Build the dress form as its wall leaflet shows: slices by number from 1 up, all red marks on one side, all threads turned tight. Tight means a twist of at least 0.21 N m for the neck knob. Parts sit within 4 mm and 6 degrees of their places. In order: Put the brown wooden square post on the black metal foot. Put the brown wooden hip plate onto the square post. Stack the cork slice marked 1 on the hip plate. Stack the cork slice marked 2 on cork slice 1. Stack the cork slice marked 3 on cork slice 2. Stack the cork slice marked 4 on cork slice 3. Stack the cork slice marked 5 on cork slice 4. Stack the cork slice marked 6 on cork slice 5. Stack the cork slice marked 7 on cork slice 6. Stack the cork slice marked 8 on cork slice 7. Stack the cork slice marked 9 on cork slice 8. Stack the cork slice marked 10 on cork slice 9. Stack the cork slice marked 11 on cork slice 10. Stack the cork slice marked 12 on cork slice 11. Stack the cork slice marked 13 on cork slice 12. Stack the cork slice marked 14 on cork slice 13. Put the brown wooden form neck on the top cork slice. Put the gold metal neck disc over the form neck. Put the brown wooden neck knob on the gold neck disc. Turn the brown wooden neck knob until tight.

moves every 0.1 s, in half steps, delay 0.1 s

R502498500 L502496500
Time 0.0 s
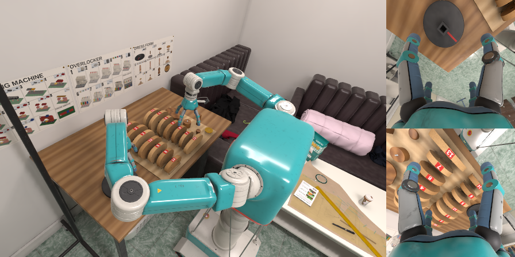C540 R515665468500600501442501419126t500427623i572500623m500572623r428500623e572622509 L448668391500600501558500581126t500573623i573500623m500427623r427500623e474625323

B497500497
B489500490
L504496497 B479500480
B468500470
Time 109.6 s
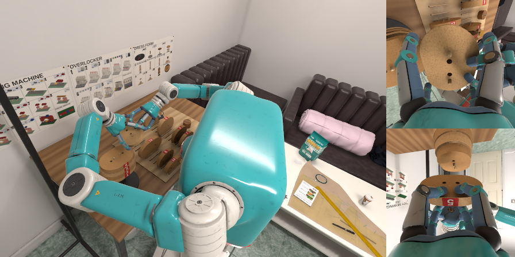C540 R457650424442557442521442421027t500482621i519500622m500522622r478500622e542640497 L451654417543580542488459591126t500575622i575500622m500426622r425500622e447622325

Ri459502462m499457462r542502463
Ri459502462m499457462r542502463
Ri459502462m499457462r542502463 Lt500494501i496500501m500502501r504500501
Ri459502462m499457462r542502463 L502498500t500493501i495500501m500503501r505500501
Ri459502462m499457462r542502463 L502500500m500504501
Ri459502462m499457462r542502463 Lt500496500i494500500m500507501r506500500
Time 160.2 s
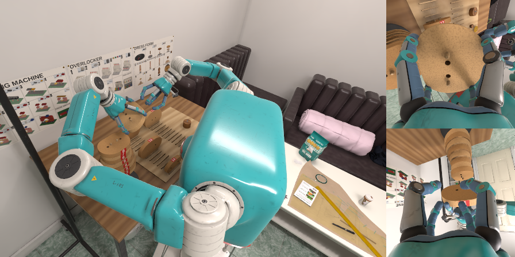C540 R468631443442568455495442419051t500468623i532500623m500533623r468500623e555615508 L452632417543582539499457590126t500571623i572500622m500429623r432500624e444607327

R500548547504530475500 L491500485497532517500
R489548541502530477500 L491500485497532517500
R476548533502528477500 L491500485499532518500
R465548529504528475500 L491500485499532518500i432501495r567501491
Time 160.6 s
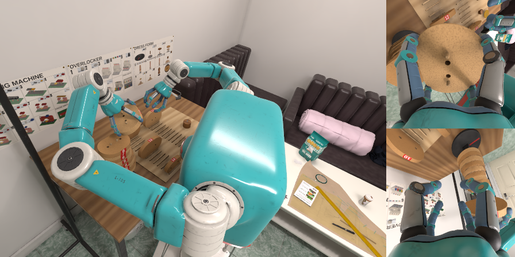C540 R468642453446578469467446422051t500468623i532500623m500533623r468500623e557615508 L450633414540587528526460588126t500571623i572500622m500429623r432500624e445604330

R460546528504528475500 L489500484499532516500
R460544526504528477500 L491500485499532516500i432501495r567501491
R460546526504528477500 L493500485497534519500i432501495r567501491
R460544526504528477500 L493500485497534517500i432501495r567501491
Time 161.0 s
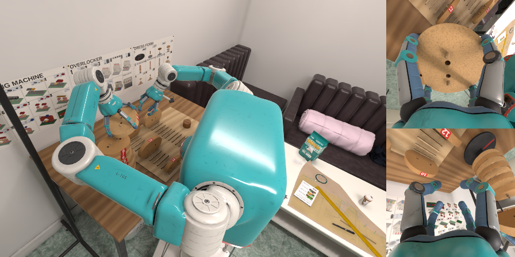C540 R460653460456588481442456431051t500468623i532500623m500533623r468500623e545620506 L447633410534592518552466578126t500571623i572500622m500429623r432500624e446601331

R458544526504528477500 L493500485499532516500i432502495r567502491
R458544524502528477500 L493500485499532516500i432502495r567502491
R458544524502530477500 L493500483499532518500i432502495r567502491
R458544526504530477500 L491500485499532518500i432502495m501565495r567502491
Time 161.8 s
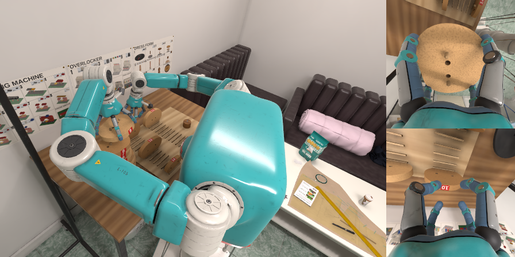C540 R441675473486599497407486465051t500468623i532500623m500533623r468500623e518627493 L443635403513599503590487542126t500571623i572500622m500429623r432500624e445596330

R467532520503520483500 L493514485499528514500i432502495r567502491e494506489
R475524517502516487500 L494524489498524513500i432502495r567502491
R490514510503510493500 L499536492499516508500i432502495r567502491
L501538494501508506500i432502495r567502491
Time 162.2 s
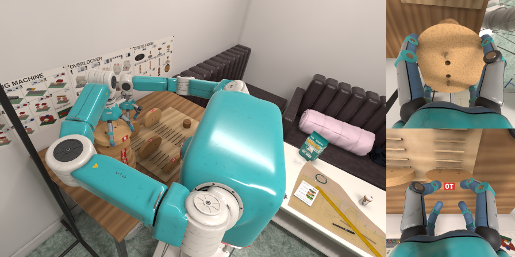C540 R434683477500600499402499480051t500468623i532500623m500533623r468500623e506628484 L440639400502600500598498522126t500571623i572500622m500429623r432500624e444598328

L501526496i432502495r567502491
R502496500 L502506500i432503495r567502491
Li432503495r567503491
Li432503495r567503491
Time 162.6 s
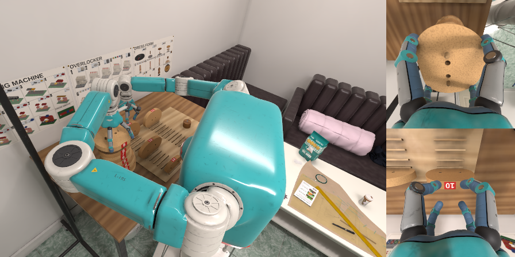C540 R434684478500600500402500482051t500468623i532500623m500533623r468500623e505628483 L440645399500600501598500518126t500571623i572500622m500429623r432500624e444601327

R502500500 Li432503495r567503491
R502518500 L504500499500500498500i432503495r567503491
R502536502 L504506499499500496500i432503495r567503491
R502544502 L502508500i432503495r567503491
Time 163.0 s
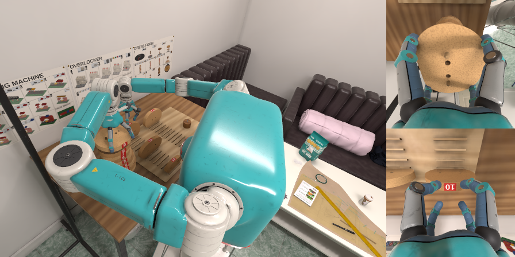C540 R433687478500600500402500482051t500468623i532500623m500533623r468500623e505628483 L440646400501600500598499518126t500571623i572500622m500429623r432500624e444601327

R502544500 L502508498i432503495r567503491
R502536500 L502508498i432503495r567503491
R502526500500502502500 L502508500i432503495r567503491
R502512498 L502508502i432503495m501564496r567503491
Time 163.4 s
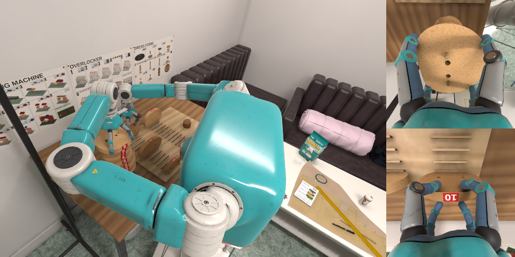C540 R433696478500600500402500482051t500468623i532500623m500533623r468500623e505633480 L440648399502600500598498518126t500571623i572500622m500429623r432500624e444602327

R504502499 L500508502i432503495m501564496r567503491
L500506500i432503495m501564496r567503491
L502504498i432503495m501564496r567503491
L504502497i432503495m501564496r567503491
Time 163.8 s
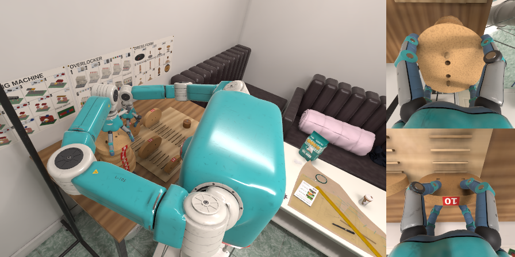C540 R434698478500600500402500483051t500468623i532500623m500533623r468500623e506634480 L440651400502600500598498518126t500571623i572500622m500429623r432500624e444603327

Li433504495m501564496r567503491
L504500499i433504495m501564496r567504491
Li433504495m501564496r567504491
Li432504495m501564496r567504491
Li433504495m501564496r567504491
Rt500505500i495500500m500495500r504500500 Lt500465504i448503502m501549502r552503499
Ri494500500m500494500r505500500 L502498500t500488503i482501505m500517504r518501504
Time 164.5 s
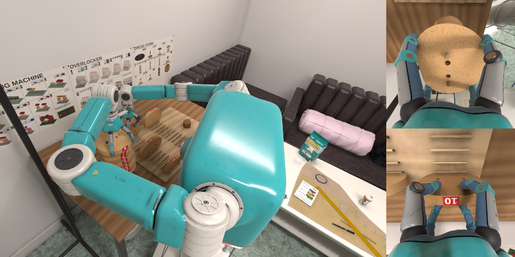C540 R434697478500600500402500483051t500468623i532500623m500533623r468500623e506634480 L440651400501600500598499518126t500571623i572500622m500429623r432500624e444604327

Rt500505500i494500500m500494500 L502496500t500501500i501500500m500500501r499500500
Rt500505500i494500500m500494500r505500500 Lt500502500i501500500m500498500r498500500
Rt500505500i494500500m500494500r505500500 L502492500t500502500i502500500m500498500r498500500
Rt500505500i494500500m500494500r505500500 Lt500503499i502500499m500498499r497500499
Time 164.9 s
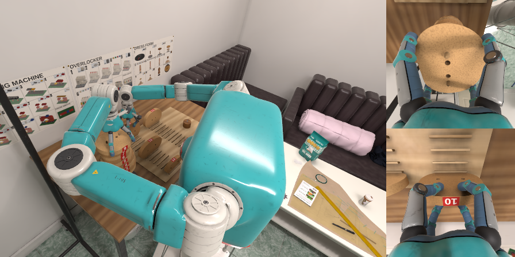C540 R434697478500600500402500483038t500475623i526500624m500526624r473500623e505634480 L440651400502600500598498518126t500574622i576500621m500425622r429500623e444604327

Rt500506500i494500500m500497500r505500500 L502492500t500508495i507500495m500493495r491500495
Rt500507497i490500496m500489496r509500497 Lt500506496i505500497m500494496
Rt500520489i471500482m500470482r528500484 Li503500499m500496498r494500497
Rt500530478i459500465m500457465r541500467 Lr498500499
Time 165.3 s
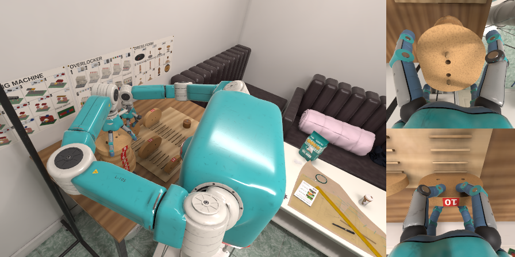C540 R434697478500600500402500483031t500479624i522500624m500523624r476500624e506634480 L440650400502600500598498518126t500580619i581500618m500420619r422500620e444603327

Rt500532475i457500460m500455459r543500462 Li499500500
R502492500t500531476m500456460 L502492498t500501499i500500499m500499499r499500499
R500474500t500530477e499484504 L502476498t500505496i505500496m500495496r495500496
R500450500m500456461 L502454500
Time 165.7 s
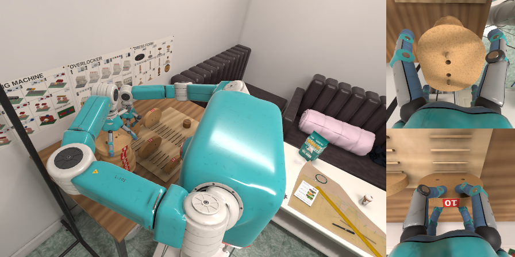C540 R434697478500600500402500483027t500481622i520500623m500521623r478500622e506634480 L440649400502600500598498518126t500581618i581500618m500419618r419500619e444603327

R502424498500498500500 L502428502500496498500t500503498r496500497
R505408495498496502500 L504418501499492496500
R508396488498488509500 L505430507501482492500
R513396481499482514500 L508454509501472486500e506470509
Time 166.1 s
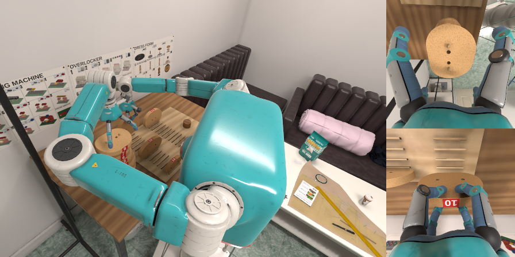C540 R434682478499600500402499481027t500481622i520500623m500521623r478500622e506627484 L440636400503600500598497521126t500586615i586500615m500414615r415500615e444595328

R514398475498476521500 L508470511501468484500
R517400472498472523500 L506480511501466486500
R519402472498470523500 L508484511501468486500
R517402472498472523500 L508484511501468484500
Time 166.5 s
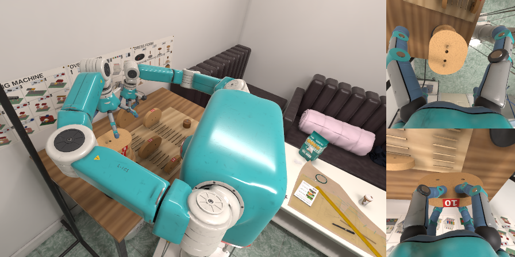C540 R436660473484599498408485464027t500481622i520500623m500521623r478500622e513620492 L442629402514599503589486543126t500586615i586500615m500414615r414500615e446591330

R517402472496472523500 L508486511501468484500
R517402472496470523500 L508486511501468486500
R519406470498470523500 L508484509501468486500
R519412468498472523500 L506484509501466486500
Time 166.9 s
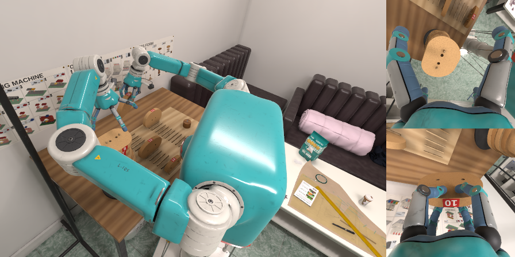C540 R439639467468594491422469445027t500481622i520500623m500521623r478500622e519614497 L443626405525597509574476563126t500586615i586500615m500414615r414500615e446591331

R520426466496472523500 L506484509501466484500
R522438463496472523500 L508486509501468484500
R525452461498470523500e523496512 L508486509501468486500
R527464456498470523500e525502512 L508484509501468486500
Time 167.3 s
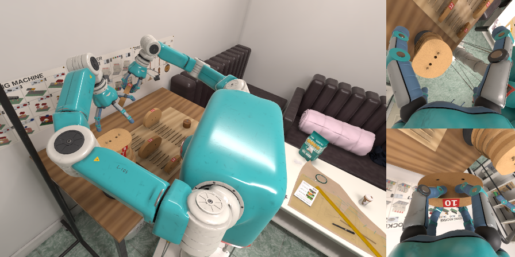C540 R443623459455587481443455431027t500481622i520500623m500521623r478500622e523611500 L445623408533593517551467579126t500586615i586500615m500414615r414500615e446592330

R526480453496472523500 L508484509501468484500
R528490452496472523500 L508484511501468486500
R530498452498472523500t500530478i457501460m500456460r543501462 L508484511501468486500
R529500450498472525500i457501460r542501463 L508484509501468486500
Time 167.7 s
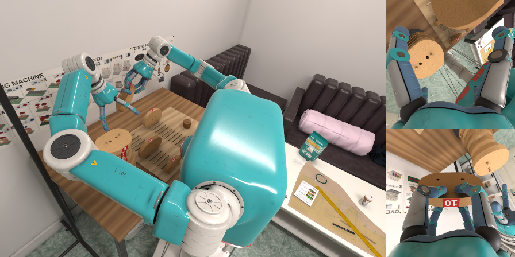C540 R448618449447578468468446422027t500481622i520500623m500521623r478500622e528613502 L446620410538589527526462589126t500586615i586500615m500414615r414500615e445593328

R529502448496472525500i457501460r542501463 L508484509501470486500
R529502450496470523500i457501460r542502462 L508486509501472486500
R528502452496472523500i457502460r543502462 L507488507502478489500
R526502453498474523500i457502460r542502463 L505490505501482492500
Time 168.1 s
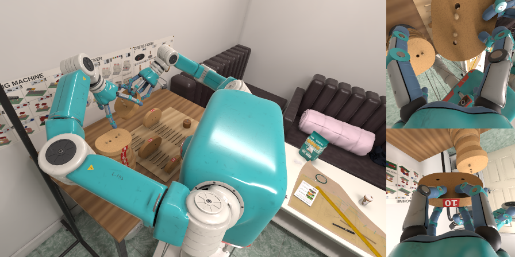C540 R454619437442567454497442419027t500481622i520500623m500521623r478500622e532620502 L448617413541584537500460592126t500586615i586500615m500414615r414500615e443594325

R524502455497476519500i457502460r542502463 L505492503
R520500464497480515500t500529479i457502460r542502463
R513498481499488508500i457502460r543502463 L502496500500500500500
Ri457502461r543502463
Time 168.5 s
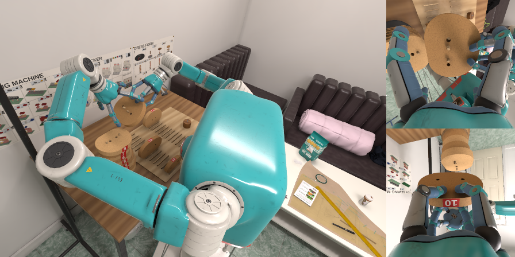C540 R459620427442558443519442421027t500481622i520500623m500521623r478500622e534626501 L448616414541582540491460591126t500586615i586500615m500414615r414500615e443594324

Ri457502461r543502463
R502498500i457502460r543502462
Ri457502460r543502462 L504500501
Ri457502460r543502462 L509514506504500497500
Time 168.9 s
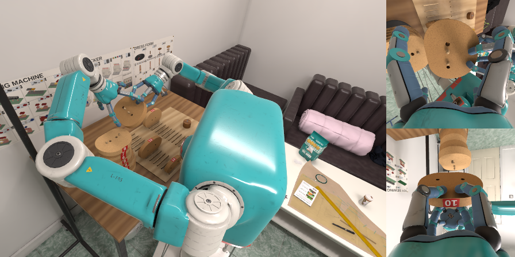C540 R460620427443558442522442421027t500481622i520500623m500521623r478500622e534626501 L448616414541582540491460591126t500586615i586500615m500414615r414500615e443594324

Ri457502460r543502462 L517528513506500497500
Ri457502460r543502462 L519534517506500497500
Ri457502460r543502462 L519532517504500497500
Ri457502460r543502462 L517526515
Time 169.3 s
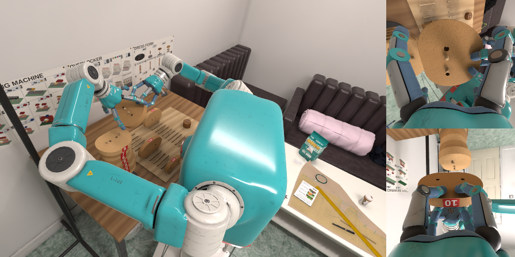C540 R460620427443558442521442421027t500481622i520500623m500521623r478500622e534626501 L451622417543580543490457590126t500586615i586500615m500414615r414500615e443599325

Ri457502460r543502462 L514518512
Ri457502460r543502462 L509510504
Ri457502460r543502462
Ri457502460r543502462
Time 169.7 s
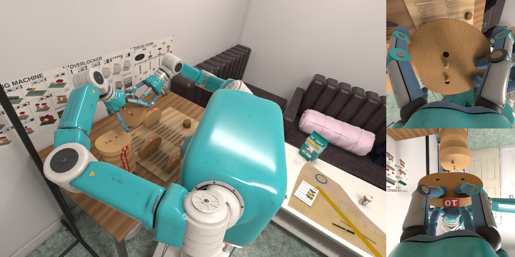C540 R460620427443558442521442421027t500481622i520500623m500521623r478500622e534626501 L453626419543579543490457590126t500586615i586500615m500414615r414500615e444602326

Ri457502460r543502462
Ri457502460r543502462 Lt500496503i496500503m500504503r503500503
Ri457502460r543502462 L502498502502502500500t500495503i495500503r504500503
Rt500529480i457502460r543502462 Lt500495503i494500503m500505503r505500503
Ri457502460r543503462 Lt500496503i495500504m500505504r506500504
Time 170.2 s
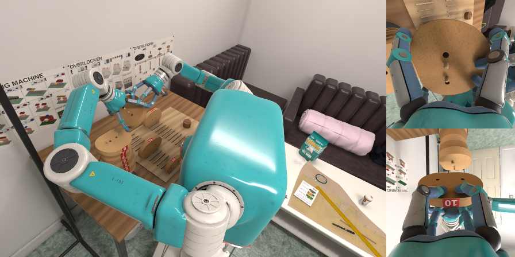C540 R460620427443558442521442421027t500481622i520500623m500521623r478500622e534626501 L453626419543579543491456589126t500582617i582500617m500417617r417500617e444602326

Ri457502460r543503462 Li496500503m500505503r505500503
Ri457503460r543503462 Lt500497502i502500499m500505503r504500503
Ri457503460r543503462 Lt500496502m500501500r505500503
R502496498498500502500i457503460m499456459r543503462 Lt500496502m500501500r505500503
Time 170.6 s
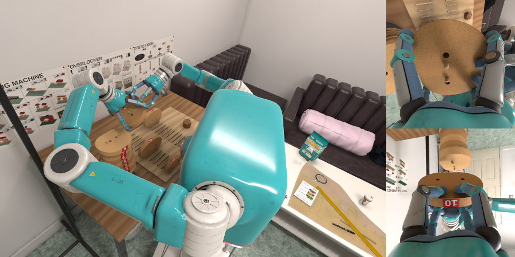C540 R460620427443558442521442421027t500481622i520500623m500521623r478500622e534626501 L453626419543579543491456589126t500579620i581500619m500420619r422500620e444602326

Ri457503460r543503462 Lt500501499r502500501
Ri457503460r543503462 Lt500487504i476500509m500525508r524500507
Ri457503460r543503462 Lt500470506i451500509m500550507r549500505
R502496500500500500500t500523486i464502473m499463472r536502474 Lt500456505i433500503m500568500r568500497
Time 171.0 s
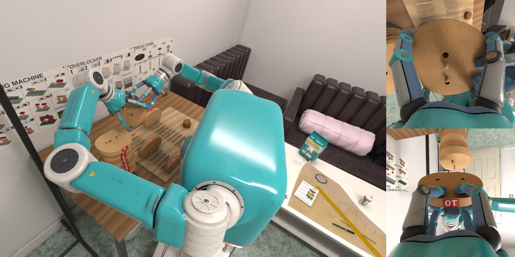C540 R460620427442557442522442421027t500481622i520500623m500521623r478500622e535627501 L453626419543579543491456589126t500575621i579500619m500423620r426500622e444602326

Rt500508497i485501494m500485494r514501494 Li435500501m500566499r567500496
R504496499t500499500i501500500m500501500r499500500 Lr565500496
R506494501t500498500i502500500m500502500r498500500
R509492506t500498500i503500500m500503500r497500500
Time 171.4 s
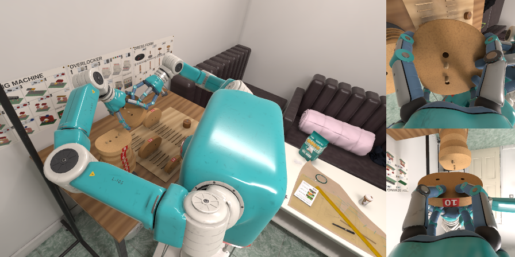C540 R460620427442558442521442421030t500479623i521500623m500522623r477500622e535626501 L453626419543579543491456589126t500574621i577500619m500425620r429500623e444602326

R520482519500502500500t500497499i503500499m500503499r497500499
R530478533500504498500t500491499i510500499m500509499r491500500
R533500547502512489500t500489500i509500500m500508500
R531526555503522481500t500493501m500505501r495500501 Lt500457504i437500502r564500496
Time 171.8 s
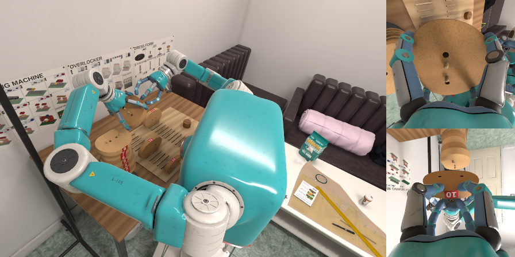C540 R464617432442558443519442421044t500472622i528500623m500529623r471500622e540624503 L453626419543579543491456589126t500575621i577500619m500425620r429500623e444602326

R525542556502528477500t500498501i502500501 L499498494499508504500
R520550555502528477500 L496498491500516510500
R518554556502528475500 L494500487499524514500
R514554556502528475500 L491500485499530516500
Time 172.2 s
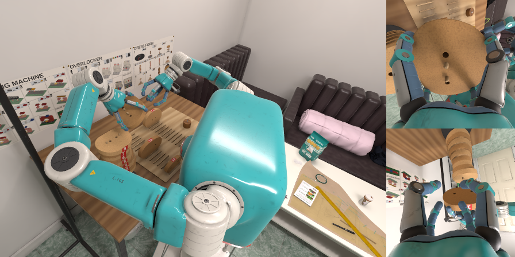C540 R469628445442569456492442419051t500468623i532500624m500532624r467500623e552621506 L452627418543581540500456590126t500575621i577500619m500425620r429500623e444601327

R509554559504530477500 L491500483499532516500
R503554562504530477500 L491500483497532517500i438501502
R498554567502528475500 L491502483497532519500
R493554570502528475500 L491500483499532518500
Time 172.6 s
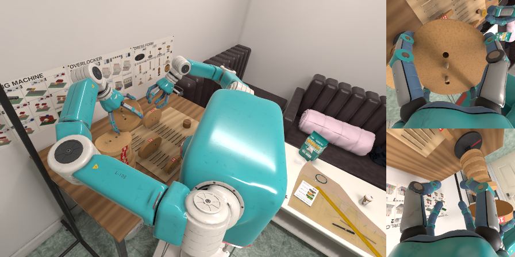C540 R471640459448580470464447423051t500468623i532500624m500532624r467500623e560619507 L450628414540587528528459587126t500575621i577500619m500425620r429500623e445598329

R490554569504528477500 L491500483497532517500
R488552569504530477500 L491500483497532517500t500456504i438501502r564501496
R488552569504530477500 L493500485499532518500i438501502m500566498r564501496
R488552569504528475500 L493500485499532518500i439501502r564501496
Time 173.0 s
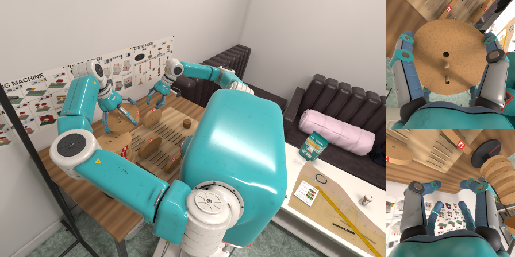C540 R469651473456588481442456432051t500468623i532500624m500532624r467500623e559620507 L448628410535592518550465579126t500575621i577500619m500425620r429500623e446595331

R488552567502528475500 L493500483497532517500t500455504i439502502r564501496
R486550568502528477500 L491500483497532517500i439502502r564502496
R486550570504528477500 L491502485499532518500i439502502r564502496
R488550569504530477500 L493500485499532518500i439502502r564502496
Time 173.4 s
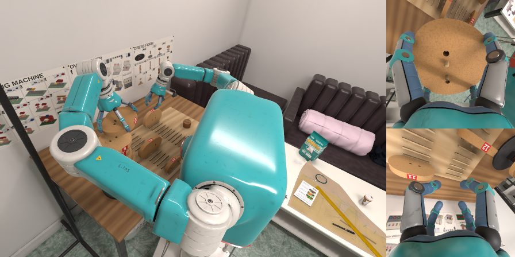C540 R466665491472596491419471448051t500468623i532500624m500532624r467500623e553622506 L445629406524597509575476562126t500575621i577500619m500425621r429500623e446593332

R488552569504530477500 L493500483497532519500i439502502r564502496
R488552569504528477500 L493500483497534517500i439502502r564502496
R488548567504526479500 L493502483499532516500i439502502r563502496
R487544563505524481500 L492506481499530516500i439502502r563502496
